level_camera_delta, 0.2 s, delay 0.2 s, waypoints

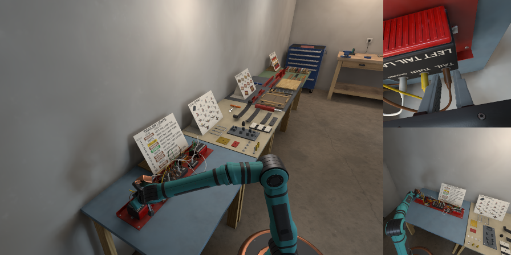R -331 946 849, -61 69 38, -53 0 -85, 20. Base. Camera 1859, -1 49 87, 100 1 0

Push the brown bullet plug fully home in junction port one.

R499412497487489498513 B500500500
